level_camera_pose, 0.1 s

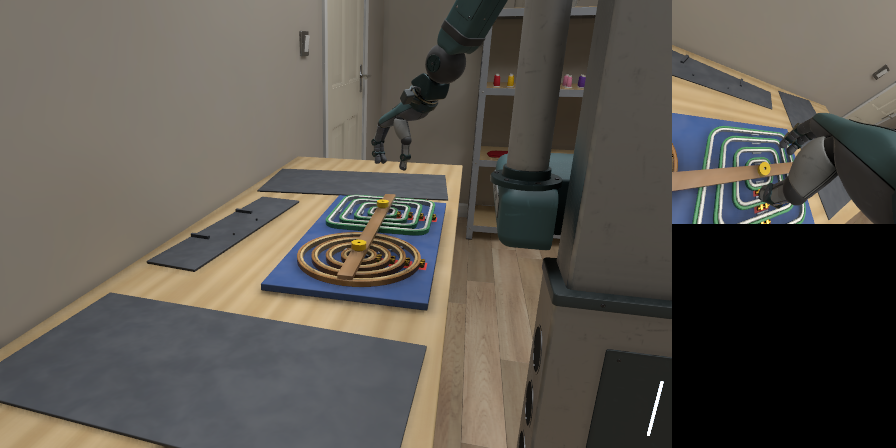R 120 244 1086, -5 100 -3, -58 0 81, 60, tips 15 9 125, 21 85 126, 4 84 125. Base. Camera 400, 0 34 94, 100 0 0
R530561521495600497442500581060t500500500i500500500m500500500 B500500500

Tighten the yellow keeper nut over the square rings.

R530556519499600498436501577060
